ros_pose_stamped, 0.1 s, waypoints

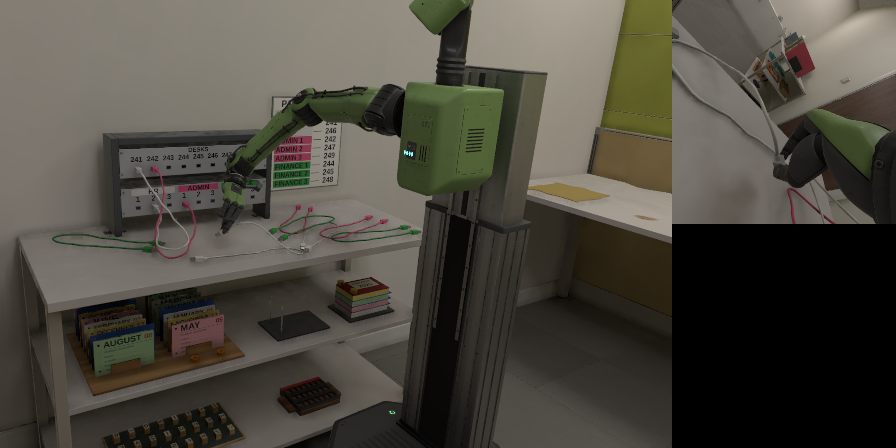R 337 -537 816, 47 5 -88, 27 94 20, 3, tips 15 34 124, 16 58 125, 7 45 63, -10 43 56. Base. Camera 1066 917 1352, -59 -75 -30, -80 60 7
pose: {position: {x: 0.3368, y: -0.5372, z: 0.8162}, orientation: {x: 0.158, y: 0.957, z: 0.064, w: 0.234}}
gripper: {position: 0.0026}
thumb: {thumb_x: 0.0153, thumb_y: 0.0337, thumb_z: 0.1240}
index: {index_x: 0.0159, index_y: 0.0578, index_z: 0.1252}
middle: {middle_x: 0.0067, middle_y: 0.0446, middle_z: 0.0632}
ring: {ring_x: -0.0101, ring_y: 0.0430, ring_z: 0.0559}
base: {forward: 0.0000, left: 0.0000, turn_left: 0.000}

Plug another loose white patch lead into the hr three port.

pose: {position: {x: 0.3340, y: -0.5376, z: 0.8202}, orientation: {x: 0.157, y: 0.959, z: 0.067, w: 0.227}}
gripper: {position: 0.0000}
thumb: {thumb_x: 0.0201, thumb_y: 0.0685, thumb_z: 0.1074}
index: {index_x: 0.0227, index_y: 0.0252, index_z: 0.1074}
middle: {middle_x: 0.0066, middle_y: 0.0448, middle_z: 0.0631}
ring: {ring_x: -0.0100, ring_y: 0.0433, ring_z: 0.0560}
base: {forward: 0.0004, left: 0.0000, turn_left: 0.001}
